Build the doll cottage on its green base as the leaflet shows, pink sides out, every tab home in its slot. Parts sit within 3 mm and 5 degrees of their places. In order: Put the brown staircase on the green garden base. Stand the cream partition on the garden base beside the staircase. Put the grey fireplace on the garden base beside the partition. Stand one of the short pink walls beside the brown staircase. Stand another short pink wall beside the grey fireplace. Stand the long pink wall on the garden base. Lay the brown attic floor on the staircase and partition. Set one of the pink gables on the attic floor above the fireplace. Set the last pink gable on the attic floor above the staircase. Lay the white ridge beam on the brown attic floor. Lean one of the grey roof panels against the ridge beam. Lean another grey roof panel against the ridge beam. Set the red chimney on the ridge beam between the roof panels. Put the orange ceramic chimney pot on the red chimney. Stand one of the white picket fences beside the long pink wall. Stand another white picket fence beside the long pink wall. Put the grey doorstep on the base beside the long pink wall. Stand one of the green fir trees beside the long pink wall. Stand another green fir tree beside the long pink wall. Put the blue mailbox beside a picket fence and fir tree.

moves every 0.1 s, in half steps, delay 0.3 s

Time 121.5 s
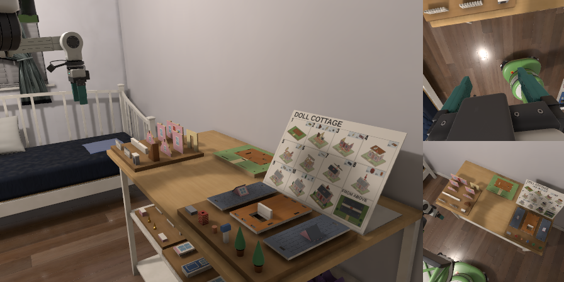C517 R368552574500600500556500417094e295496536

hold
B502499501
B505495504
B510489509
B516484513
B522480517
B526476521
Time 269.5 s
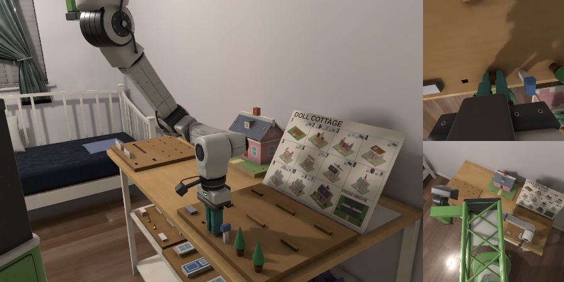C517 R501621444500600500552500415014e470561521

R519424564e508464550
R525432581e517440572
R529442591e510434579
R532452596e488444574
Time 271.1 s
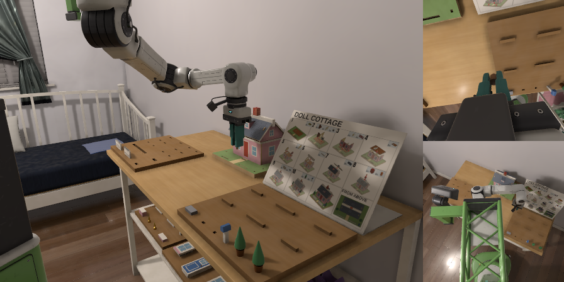C517 R524581514500600500552500415014e457526563

R533468600e494466516
R534466602502502499500e501462513
R532468603e505464511
R532468603e508466509
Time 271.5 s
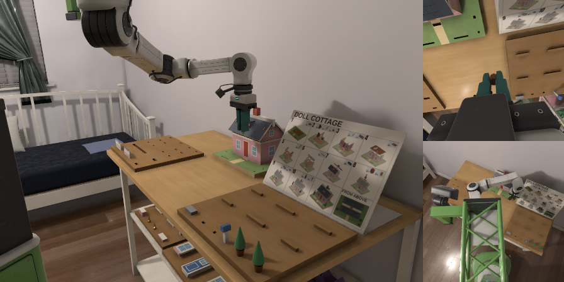C517 R531574536500600500552500415014e454517568

R534468602e516466506
R534468602e524464504
R534470602e531468500
R532474603e536468496
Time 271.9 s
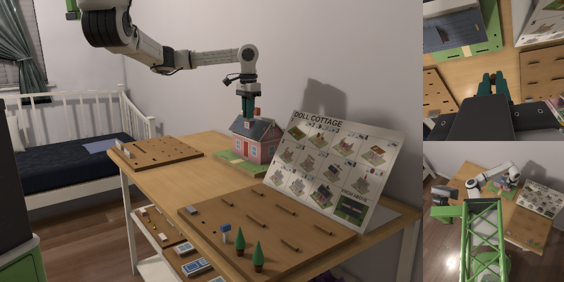C517 R538567558500600500552500414014e457510570

R533480600e542468492
R529488591e546480487
R524500575
R514514548
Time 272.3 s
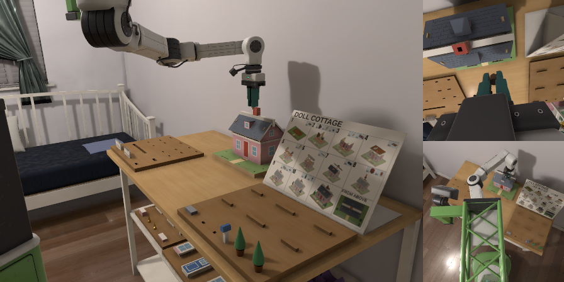C517 R544561577500600499552500414014e462504569

R508518523
R503514508
hold
hold
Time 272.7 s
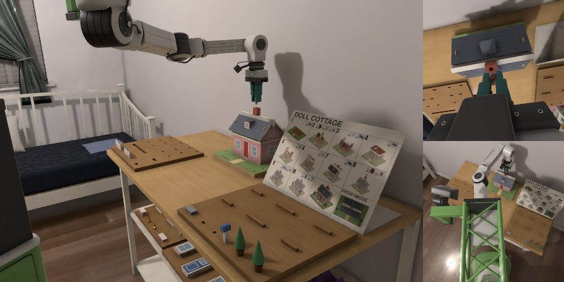C517 R549562594500600500552500414014e472502566

hold
R502500499
R502502499
R502508499
R500514500
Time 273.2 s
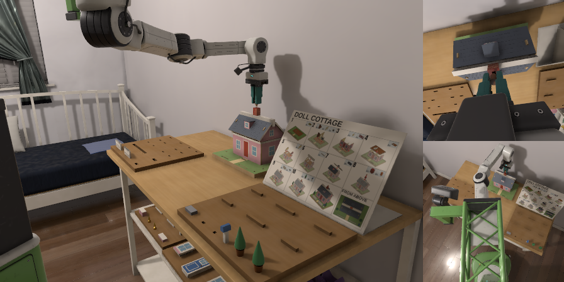C517 R550563594500600500552500414014e472502566

R499518498
R499516498
R500510500
hold
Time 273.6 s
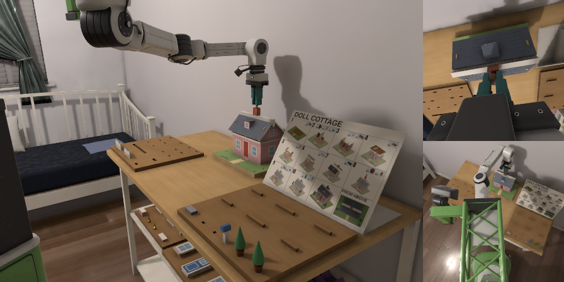C517 R550565594500600500552500414014e472503565

hold
R499502498500500500519
hold
hold
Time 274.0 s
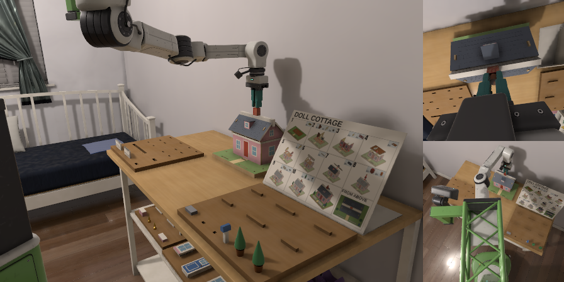C517 R550567594500600500552500414014e473504565

R500502500
hold
hold
R500492500
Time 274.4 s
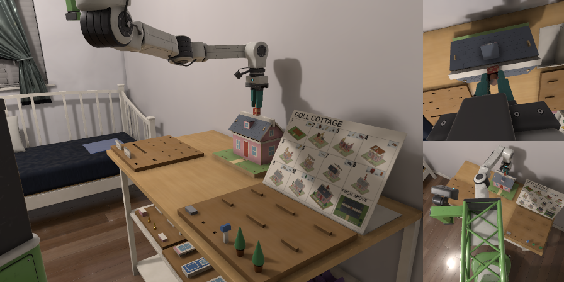C517 R550567594500600500552500414029e472504565

R500478500
R500464500
R499454498
R500454500
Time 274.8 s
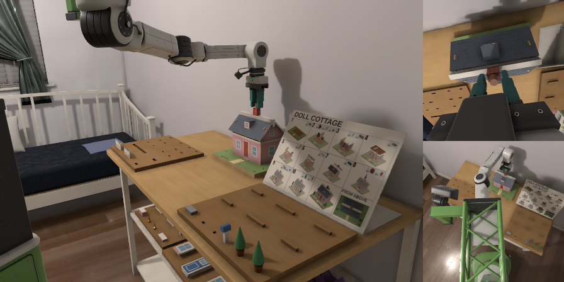C517 R550566594500600500552500414033e472503565

R500460500
R499474498
R499486498
hold
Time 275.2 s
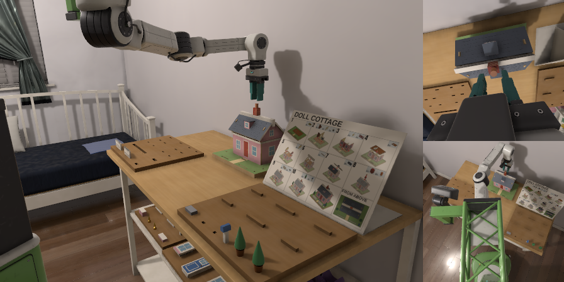C517 R550557594500600500552500414033e472499566

hold
hold
B500500503
B499499514
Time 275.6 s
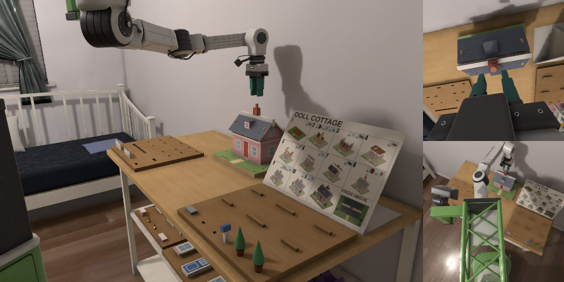C517 R550554594500600500552500414033e472498567

B499499528
B500499541
B499498552
B499497561
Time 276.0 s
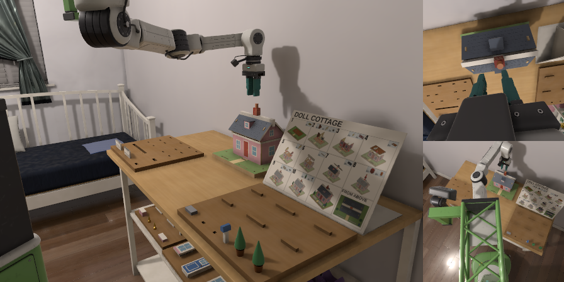C517 R541554601500600500556500417033e465498570

B499497568
B499498571
B499498570
B499498566
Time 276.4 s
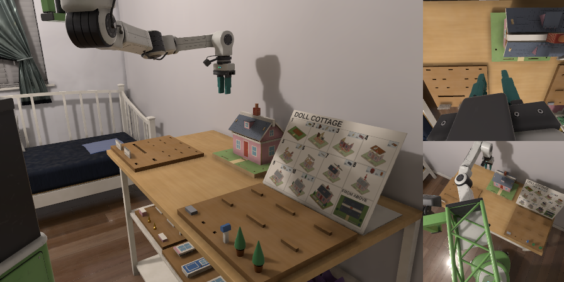C517 R511554621500600500568500426033e444498577

B499498558
B499498548
B499498536
B500499521
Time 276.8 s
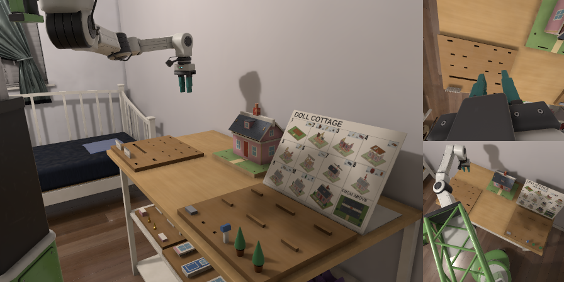C517 R461555642500600500583500444033e402498584

hold
hold
hold
hold
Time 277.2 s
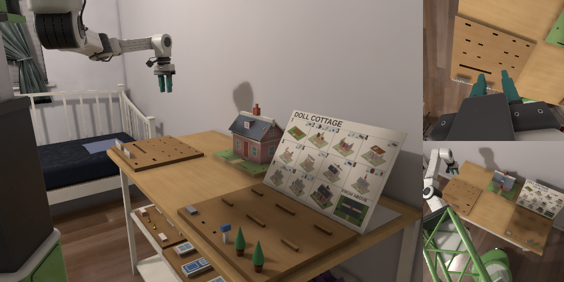C517 R445554646500600500586500450033e390498584

hold
R494490499 B500500500
R483484499500502500500
R458494498502506499500
R437514495503510498500
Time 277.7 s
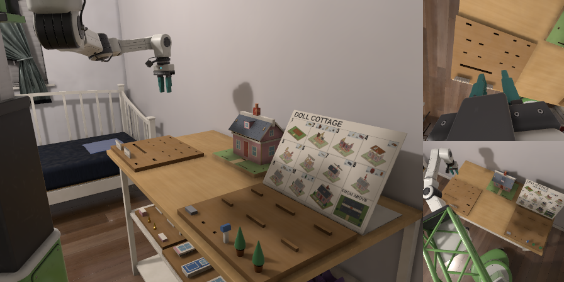C517 R445554646500600500586500450033e389498584

R417536493505514497500
R410552493505518497500
R408562492505518497500e420540470
R410564493504518495540e427538468
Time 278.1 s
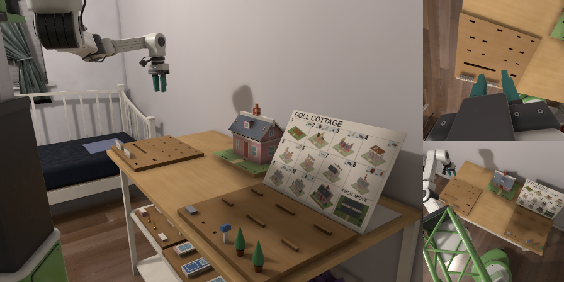C517 R436554646501600502584500446033e381500583

R412564492504518495540e431538463
R412566492504518495540e437538460
R413568494504518495540
R416570494505518497540
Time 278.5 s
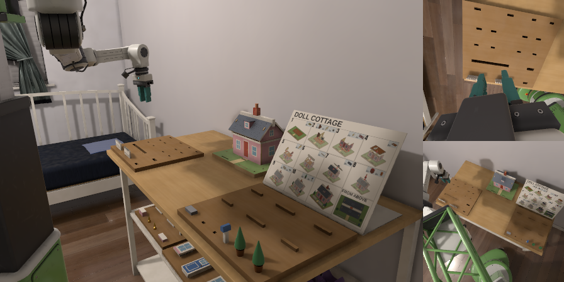C517 R415568644505600505575500434033e360510575

R420574494505518497540
R423580494504518495540
R432586493504518495538
R443588496504516495500
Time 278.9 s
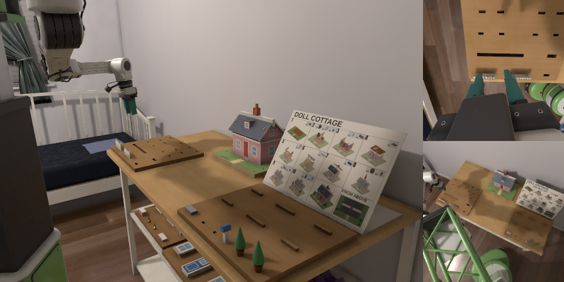C517 R396583643509599508566500425051e349519566

R460580497502514496500e505530485
R475570497502510499500e512522492
R487550499502506499500
R496534498
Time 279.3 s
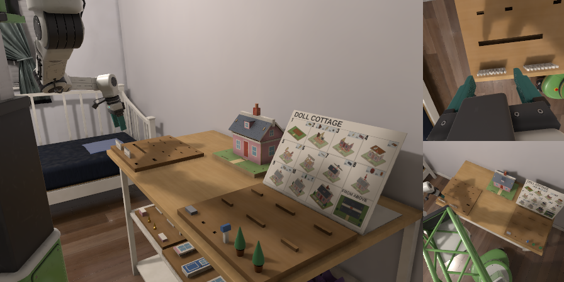C517 R383602642514599508556499417087e348528560

R498514501
R500504500
hold
hold
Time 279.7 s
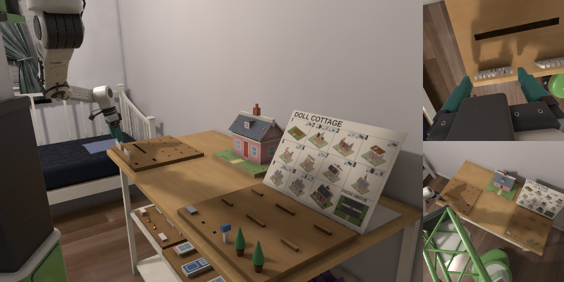C517 R380612642515598508552499415094e351531560

R500518500
R500536500501500502500
R502542499
R500534500
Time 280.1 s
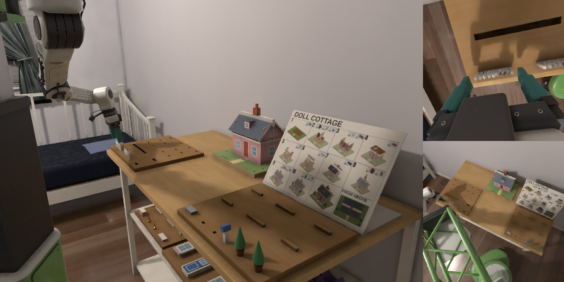C517 R380613642515598509552500415094e352532560

R499522498
hold
hold
R500498500500500500460
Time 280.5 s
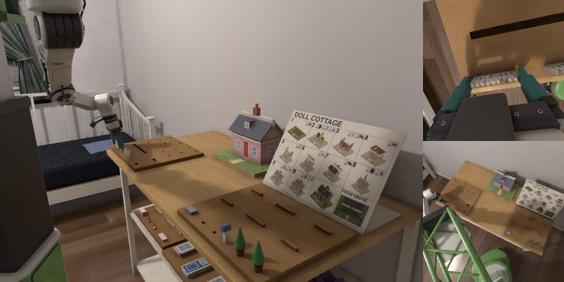C517 R380621642514599509552500415094e355534561

R500498500500500500460
R500498500500500500460
hold
R500500500500500500460
R500500500500500500490
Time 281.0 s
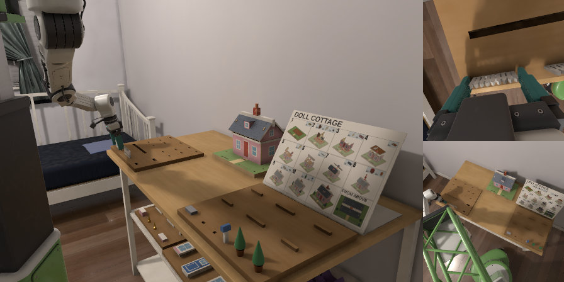C517 R380621642514599509552500415091e355534560

R500500500500500500490
R500500500500500500490
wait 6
R501500502
hold
hold
hold
R500486500
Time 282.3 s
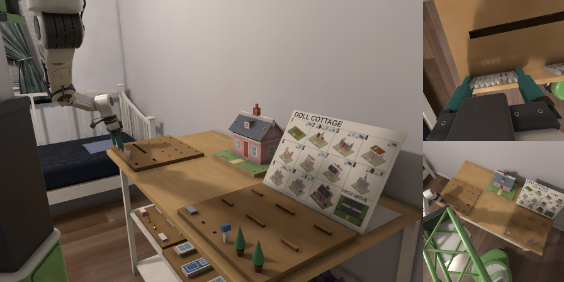C517 R380621642514599509552500415086e356534561

R503470498
R521458492
R543458485e478488495
R569466475
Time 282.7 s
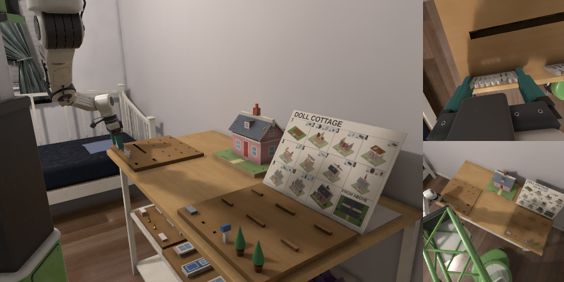C517 R380619642514599509552500415086e354533560

R588474468
R600484463
R601490462
R603494461e523506509
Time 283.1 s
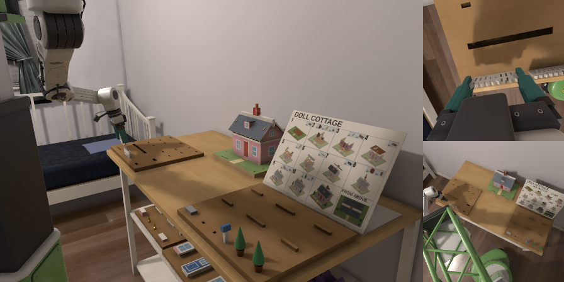C517 R391611638514599509552501415086e351533559

R603496461e529504515
R604498462e536506515
R604500462e543510515
R604500462e547508518
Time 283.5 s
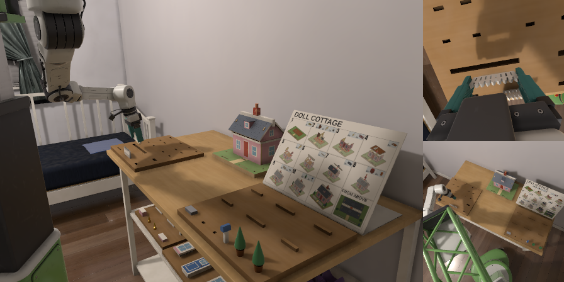C517 R410609631514599509552500415086e354534560

R604498462e551506517
R604498462e556506517
R602498463500502500500e561504518
R601500462e563504517
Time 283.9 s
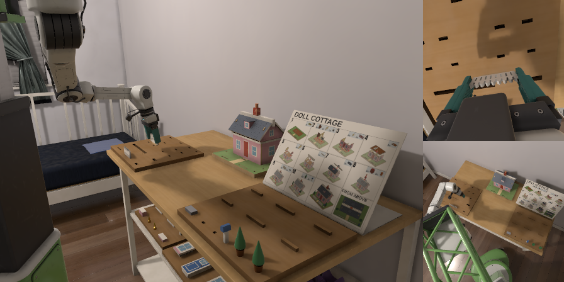C517 R435609622514599509552500415086e366536565

R603500461e569502515
R603500461e572500513
R604498462e577498510
R602498463e581498508
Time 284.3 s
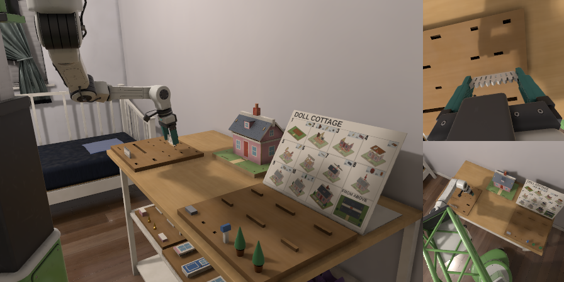C517 R457609613514599509552500414086e380537568

R602500463e583496504
R602500463e587494499
R603502461e589492495
R601506462e593492490
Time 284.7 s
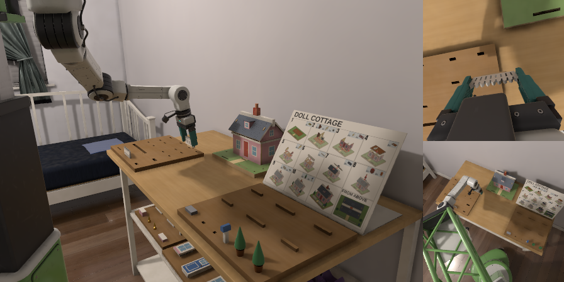C517 R480609605514599509552500414086e398536570

R598512464e594492483
R583516471501500497500e584492480
R565524475
R539524487
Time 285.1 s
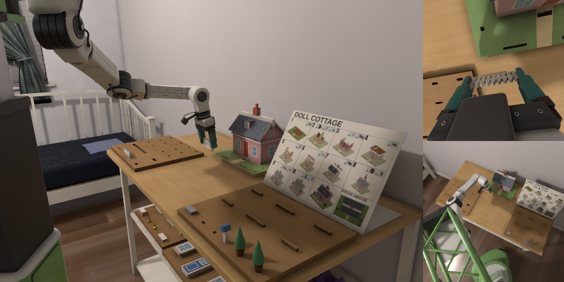C517 R502611597514599509552500414086e419534568

R519522493
R506512498
hold
hold
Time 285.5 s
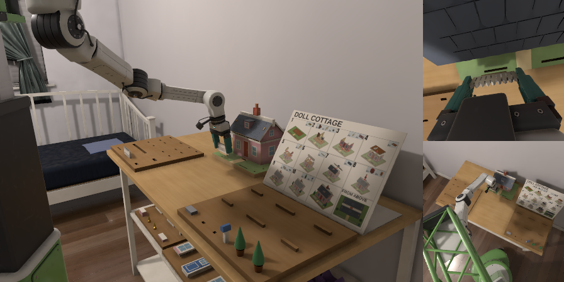C517 R513615593515599509552500414086e428534564

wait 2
R500502500
R500508500
R499514498
R499518498
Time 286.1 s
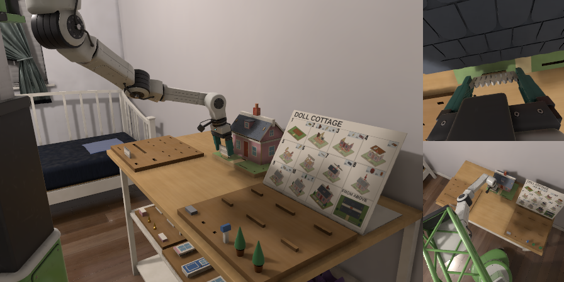C517 R514617593515598509552500414086e430534563

R500518500
R500512500
hold
hold
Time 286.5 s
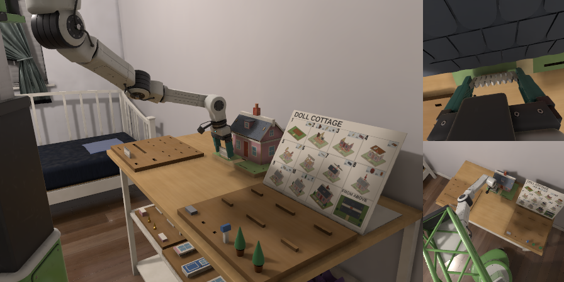C517 R514620593515598509552500414086e431535562

R500502500500500500510
hold
hold
hold
hold
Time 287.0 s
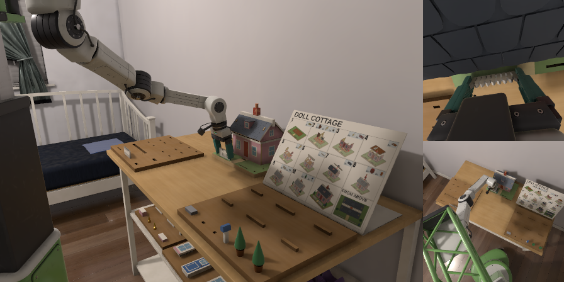C517 R514621593515598509552500414090e431535562

hold
R496478498
R491456496
R482434497
R469426496
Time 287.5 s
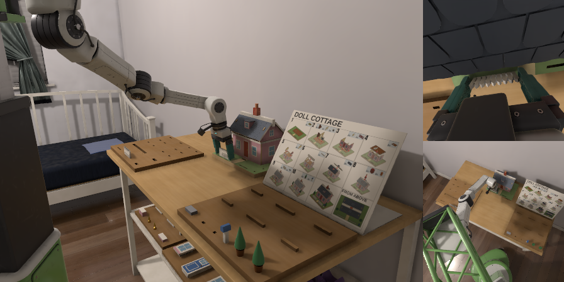C517 R514620592515598509552500414094e431535562

R440436503e422490533
R411458509e402498529
R395478517e392508516
R392488516e394512505
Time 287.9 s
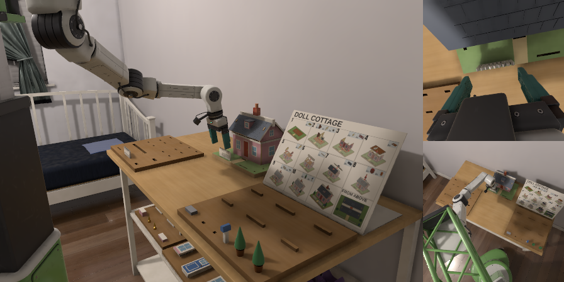C517 R509607592515598509552500414094e422534567

R390496518e396512497
R390500518e399510491
R391502519e402508487
R391504519e406506482
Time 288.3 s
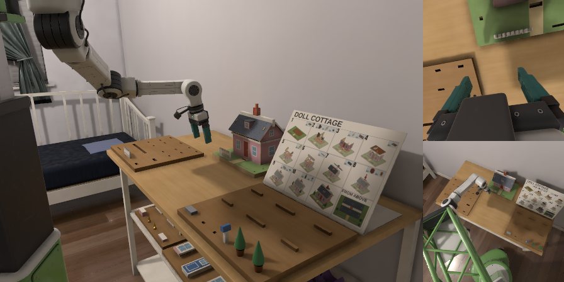C517 R484602596515598509552500414094e395535571

R391504519e408504478
R393504518e412500473
R393504518e417498470
R393502518e419496466
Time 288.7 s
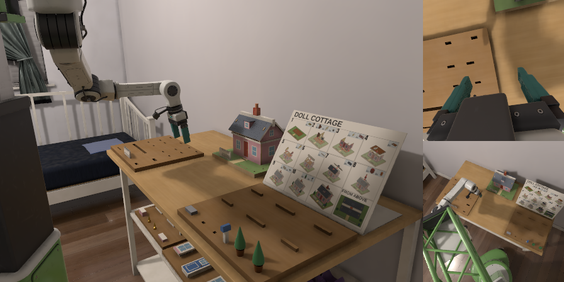C517 R463603599515598509552500414094e379537568

R393502518e423494464
R393502518e427492463
R391506519e432492460
R393508518e437492460
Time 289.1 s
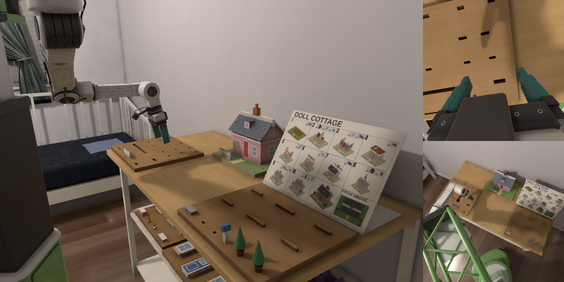C517 R438603604515598509552500414094e356536560

R395512517e444492460
R399516517e452494462
R415520516e465498468
R434526511e479502475
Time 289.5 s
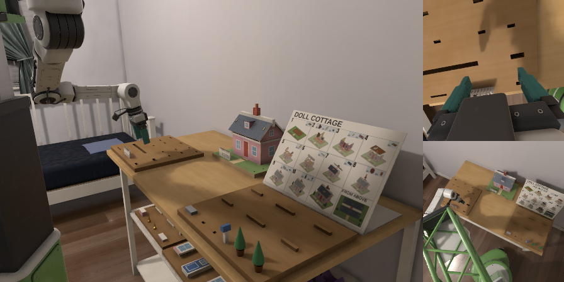C517 R415605608515598509552500414094e342535551

R459526507
R481522503
R494514502
R498504501
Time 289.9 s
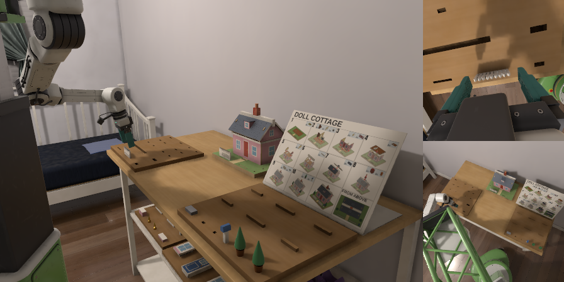C517 R400610610515598509552500414094e337535545

hold
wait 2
R502518499
R502536499
R501542497
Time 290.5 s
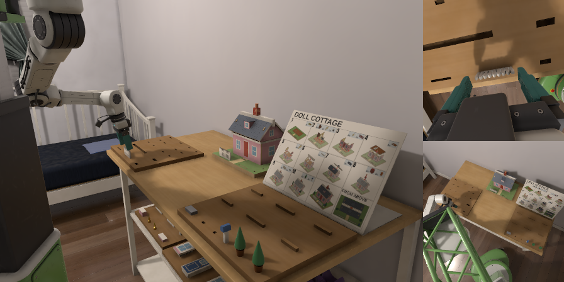C517 R399612611515598509552500414094e337535545

R499536498
R499522498
R500508500
hold
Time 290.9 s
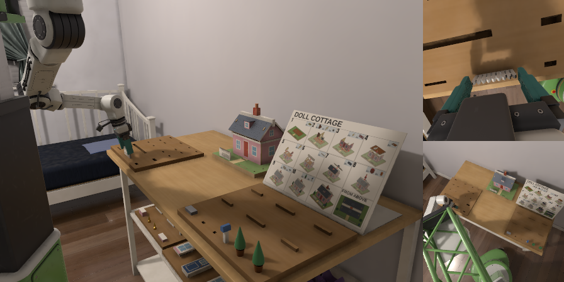C517 R399619610515598509552500414094e340539544

R500498500500500500460
R500498500500500500460
R500498500500498500460
hold
R500500500500500500460
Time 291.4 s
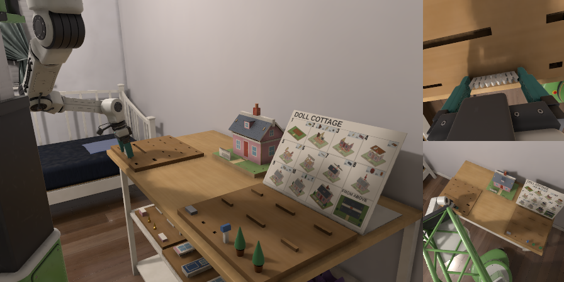C517 R399621610515598509552500414094e340540544

R500500500500502500490
R500500500500500500490
R500500500500500500490
hold
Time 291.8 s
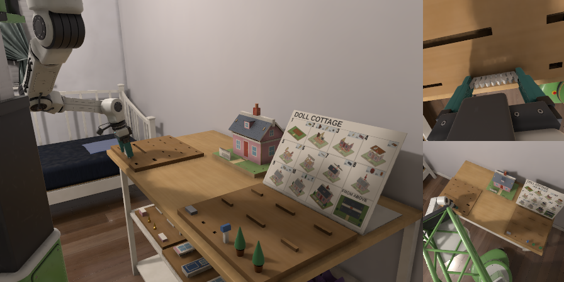C517 R399621610515598509552500415086e340540544

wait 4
R500484500
R503468498
R519460493
R543460485e501484516
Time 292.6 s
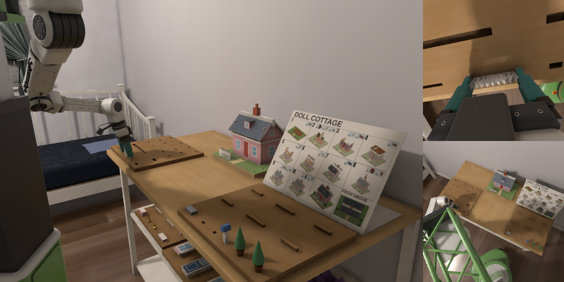C517 R399620610515598509552500414086e340539544

R569466475
R587474469
R599484466
R602488466
